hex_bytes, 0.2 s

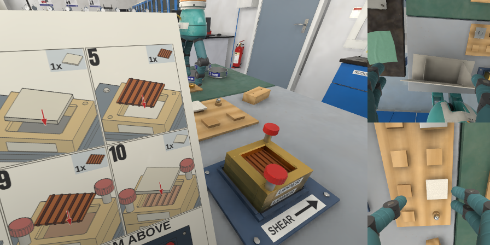R 20 125 433, 0 100 0, -42 0 91, 67, tips 0 -43 146, 12 42 147, -12 41 147. L -353 -167 183, 0 100 0, 91 0 42, 126, tips 0 75 145, 12 -74 147, -12 -74 147. Base. Head -25 33. Camera 258, 0 54 84, 100 0 0

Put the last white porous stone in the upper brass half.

77086E92A80080080076B800800800800800800800800800800800800800800800000800800800800800800800800800800800800800800
